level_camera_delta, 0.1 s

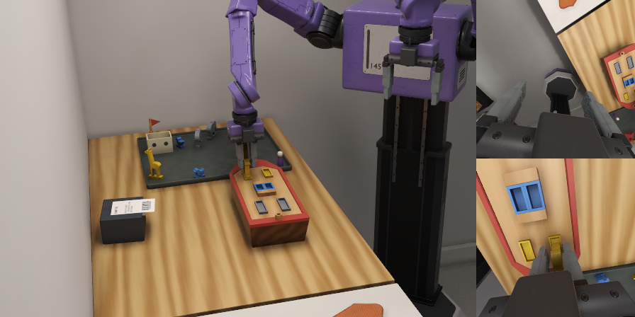R -11 790 1749, 0 100 -1, -98 0 -19, 25. L 355 493 1411, 0 100 0, -87 0 49, 94. Base. Camera 1739, -2 41 91, 100 4 0

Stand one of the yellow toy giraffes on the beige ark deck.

R500500500500500500503 L500500500 B500500500
